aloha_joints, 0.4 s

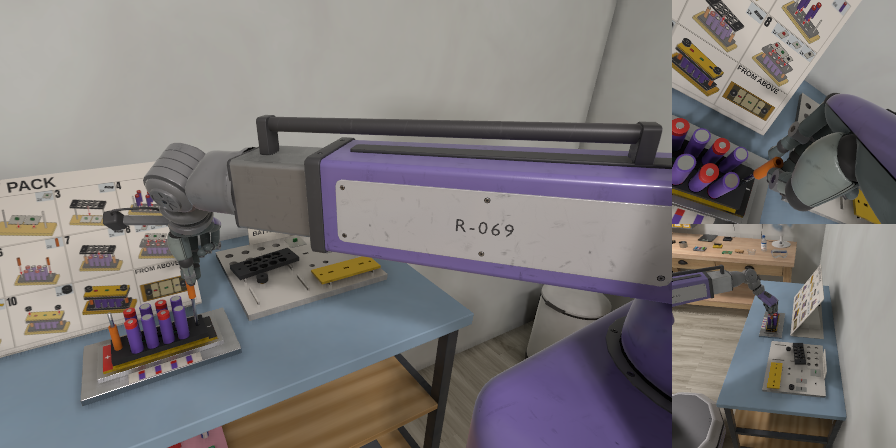R joints -38 87 74 -30 -64 58, 600 334 960, 0 2 -100, 98 -21 -1, 2, tips 15 39 122, 24 59 122, 6 52 121, -8 29 69, -17 31 61. Torso joints 691. Base. Camera -9 409 1317, 79 -45 -42, -50 -87 0
[-0.656, 1.518, 0.074, -0.519, -1.114, 1.007, 0.02, 0.015, 0.039, 0.122, 0.024, 0.059, 0.122, 0.006, 0.052, 0.121, -0.008, 0.029, 0.069, -0.017, 0.031, 0.061, 0.691, 0.000, 0.000, 0.000]

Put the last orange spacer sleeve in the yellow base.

[-0.658, 1.445, 0.075, -0.543, -1.046, 1.055, 0.00, 0.017, 0.045, 0.120, 0.023, 0.056, 0.121, 0.006, 0.052, 0.121, -0.008, 0.029, 0.068, -0.016, 0.031, 0.063, 0.691, 0.000, 0.000, 0.000]
